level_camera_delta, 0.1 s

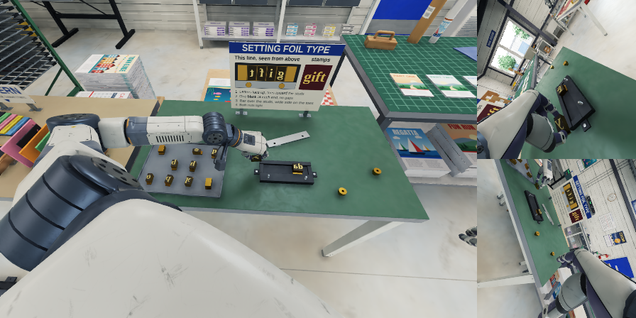R 524 441 57, 34 91 25, -41 -10 91, 96, tips 15 -12 123, 21 106 124, 4 106 125, -13 107 122, -28 104 102. L 67 556 417, 17 95 27, -98 15 9, 17, tips 16 -24 124, 15 -67 125, 6 -45 63, -10 -43 56, -22 -41 51. Base. Head 37 54. Camera 649, 0 81 59, 100 0 0

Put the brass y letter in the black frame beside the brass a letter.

R500500500t500500500i500500500 L534500499493462490485t501482496i502516495m500501501r500500500l501501501 E501499
